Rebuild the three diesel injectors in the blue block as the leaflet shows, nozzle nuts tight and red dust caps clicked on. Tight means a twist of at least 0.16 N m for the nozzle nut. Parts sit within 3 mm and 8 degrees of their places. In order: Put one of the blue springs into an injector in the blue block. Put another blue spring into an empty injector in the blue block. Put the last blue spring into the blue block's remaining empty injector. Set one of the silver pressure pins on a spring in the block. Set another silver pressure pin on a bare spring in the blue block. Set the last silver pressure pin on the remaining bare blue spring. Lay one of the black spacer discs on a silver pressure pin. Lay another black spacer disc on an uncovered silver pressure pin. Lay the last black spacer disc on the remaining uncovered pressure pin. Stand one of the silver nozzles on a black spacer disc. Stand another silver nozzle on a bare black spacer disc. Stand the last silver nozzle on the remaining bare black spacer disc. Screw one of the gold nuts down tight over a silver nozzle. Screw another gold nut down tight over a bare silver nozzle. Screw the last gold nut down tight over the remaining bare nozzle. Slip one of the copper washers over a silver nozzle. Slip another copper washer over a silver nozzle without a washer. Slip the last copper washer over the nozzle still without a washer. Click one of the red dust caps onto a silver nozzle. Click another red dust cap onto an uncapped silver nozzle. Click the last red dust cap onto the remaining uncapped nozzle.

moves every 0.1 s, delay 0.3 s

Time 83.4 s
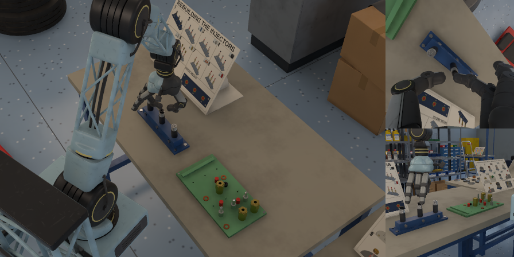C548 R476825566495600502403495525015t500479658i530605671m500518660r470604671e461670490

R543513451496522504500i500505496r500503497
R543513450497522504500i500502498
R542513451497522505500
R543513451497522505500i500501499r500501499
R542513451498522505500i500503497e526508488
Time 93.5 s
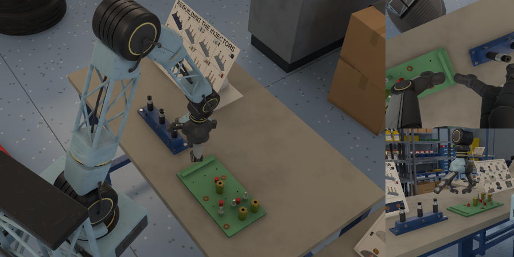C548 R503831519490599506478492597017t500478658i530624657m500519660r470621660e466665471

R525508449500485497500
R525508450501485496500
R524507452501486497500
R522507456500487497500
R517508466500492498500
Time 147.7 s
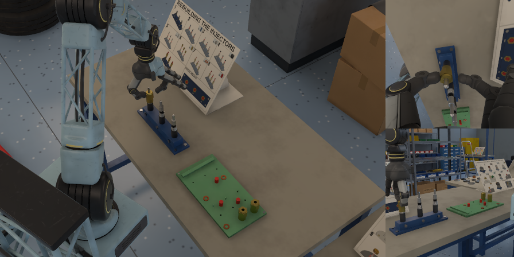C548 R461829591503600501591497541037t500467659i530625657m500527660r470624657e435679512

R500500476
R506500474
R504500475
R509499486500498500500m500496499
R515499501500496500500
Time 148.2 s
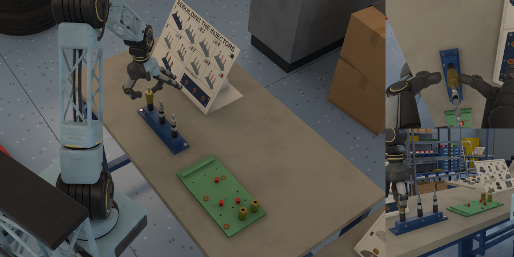C548 R458830588504600501591496541036t500470658i530625657m500530661r470624657e433677510

R509500515m500499500
R496500520
R492499515
hold
hold
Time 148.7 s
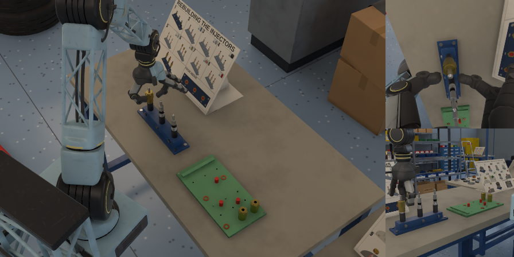C548 R462829585503600501590497544034t500470657i530625657m500528660r470624657e436676508

hold
hold
R500500500
hold
hold
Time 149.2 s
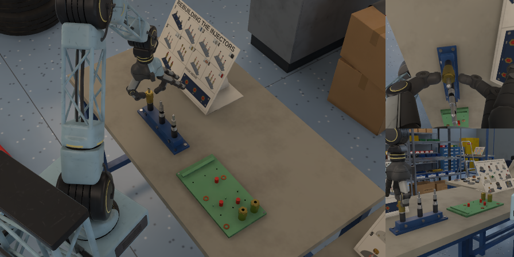C548 R460829588503600501590496544034t500470657i530625657m500528660r470624657e435677510

R500500500500499500500t500503500m500496500
Rt500504500m500495500
R500500500500499500500m500495500
Rt500500501m500495500
Rt500498500m500495500
Rm500495500
Rt500501499m500499499
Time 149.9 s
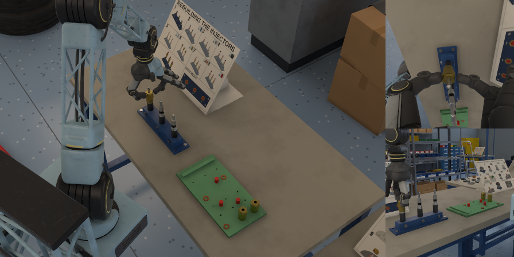C548 R460829588503600501589496545027t500473658i530625657m500524660r470624657e435677510

R500500500500501500500t500504498i500497503m500495497r500497502
R500500499500511500500t500508497i500493506m500491495r500493506
R500500499500523500500t500509497i500493506m500487494r500492506
R500500499500529500500i500492506m500488494r500492506
R500499500500529500500t500508497i500492506m500487494r500492506
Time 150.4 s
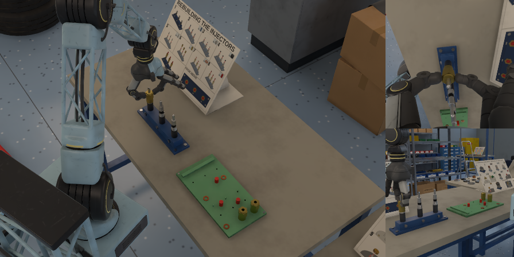C548 R460829589503600501589496545024t500472657i530624657m500520660r470623658e435677510

R500499500500526499500t500508497i500492506r500492505
R500499500500522499500i500492505r500492505
R500500499500514500500i500492505r500492505
R500500499500508500500i500492505r500492504
Ri500492505r500492504
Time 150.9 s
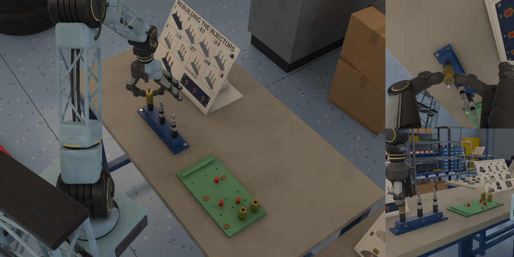C548 R460829588503600500600497500022t500474657i530612667m500519660r470611667e430678512

Rr500493504
hold
Rr500495503
hold
hold
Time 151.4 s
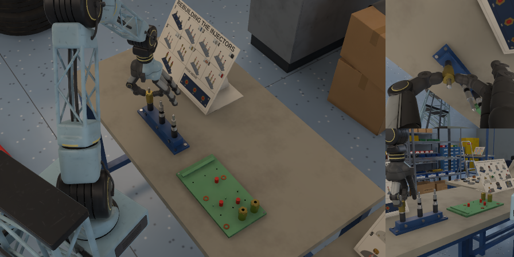C548 R460829588504600499599496487022t500474658i530600674m500520660r470599674e428679512

R500500500500502500500t500504498m500493497r500500499
Rt500501500m500499500r500502499
R500500500500502500500t500499500m500501500r500502499
R500500500500503500500
R500500500t500499500
R500497500500502500500t500499500m500500499
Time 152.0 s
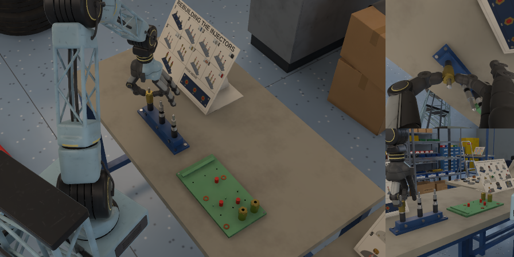C548 R460829588504600499599496486023t500474658i530599675m500520660r470595676e428679512

R501485499t500495500i500502499m500505499r500502499
R503471496t500492501i500513492m500509499r500514493
R510459485500502500500t500494500i500515491m500508500r500520488
R519457473500505500500t500499500i500514491m500504501r500519488
R528468460500508500500i500511492r500514489
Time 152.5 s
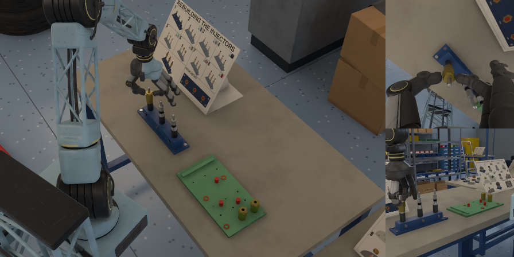C548 R460827588504600499598496483028t500471658i530600675m500523660r470597675e427678511

R534484451499510500500t500502500r500509493
R537500448499510500500i500505496m500499500r500505495
R538508448499510500500i500505496
R537511447499510500500i500505496r500500499
R537512447499510500500i500504496r500503497
